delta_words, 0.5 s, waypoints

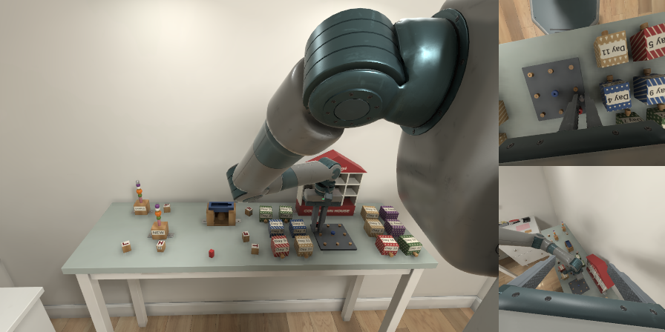R 456 64 752, -69 65 32, 52 13 85, 128. L 288 636 785, 0 100 0, -100 0 -2, 14. Base. Camera 662, 2 43 90, 100 -4 0

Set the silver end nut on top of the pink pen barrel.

R right 0 tipaway 0 L right 1 tipaway 0 close 3 B500500500
